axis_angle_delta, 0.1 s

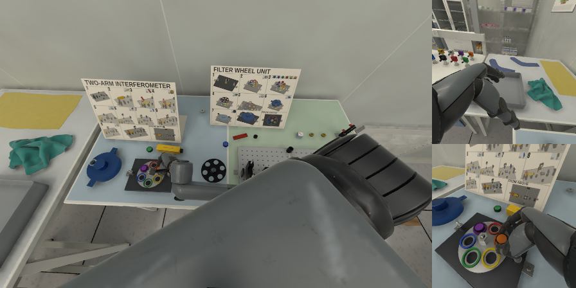R 436 87 34, 11 59 -80, 94 -32 -11, 14, tips 17 25 123, 25 67 125, 6 45 67, -13 42 59. L 433 540 324, 63 -11 -77, -17 -99 0, 96, tips 17 13 122, 29 -106 123, 6 -107 125, -18 -107 121. Base. Head -28 60. Camera 108 -31 673, 44 -23 -87, -47 -88 0

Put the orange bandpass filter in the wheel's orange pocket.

right position: 0.0 0.0 0.0; rotation: -0.97 -0.23 -0.08 0.3; gripper: 1.6; thumb: 0.0 -0.2 0.0; index: 0.0 0.2 0.0; middle: 0.0 0.0 0.0; ring: 0.0 0.0 0.0
left position: 0.0 0.0 0.0
base: 0.0 0.0 0.0
